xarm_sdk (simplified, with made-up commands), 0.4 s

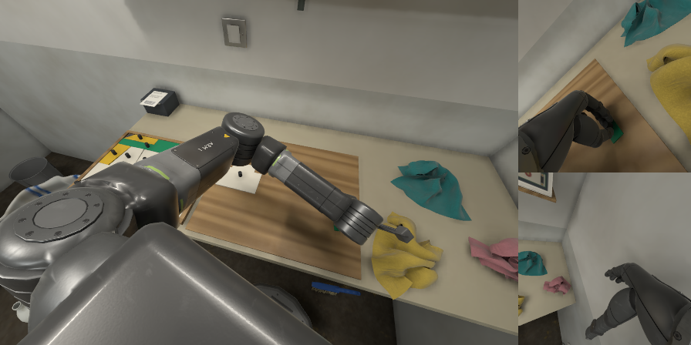R 350 -465 622, 0 0 -100, 87 -50 0, 96, tips 15 -12 123, 21 106 124, 4 106 125, -13 107 122, -28 104 102. L 410 -24 28, 0 0 -100, -98 -22 0, 8, tips 15 -33 125, 24 -55 126, 6 -56 126, -10 -40 66, -21 -39 60. Base. Head 33 52. Camera 56 38 602, 51 34 -79, 55 -84 0
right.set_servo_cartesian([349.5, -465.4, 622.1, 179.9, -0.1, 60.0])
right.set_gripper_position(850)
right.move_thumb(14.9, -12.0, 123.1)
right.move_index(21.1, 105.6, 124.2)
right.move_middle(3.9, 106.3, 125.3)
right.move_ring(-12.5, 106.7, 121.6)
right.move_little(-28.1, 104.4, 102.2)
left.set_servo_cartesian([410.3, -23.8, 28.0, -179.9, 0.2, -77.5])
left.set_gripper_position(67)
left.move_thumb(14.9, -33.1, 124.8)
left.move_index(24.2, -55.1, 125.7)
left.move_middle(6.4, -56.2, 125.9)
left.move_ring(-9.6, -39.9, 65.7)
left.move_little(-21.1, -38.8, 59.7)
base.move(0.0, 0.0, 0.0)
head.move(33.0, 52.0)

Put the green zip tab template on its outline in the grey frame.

right.set_servo_cartesian([349.6, -465.6, 622.0, 179.8, -0.1, 60.0])
left.set_servo_cartesian([410.0, -23.5, 31.6, -179.9, 0.2, -77.5])
left.set_gripper_position(0)
left.move_thumb(15.8, -43.9, 121.2)
left.move_index(23.2, -52.2, 123.9)
left.move_middle(6.4, -51.9, 123.4)
left.move_ring(-9.6, -39.9, 62.7)
left.move_little(-20.1, -38.8, 56.7)
base.move(-0.1, -0.2, 0.0)
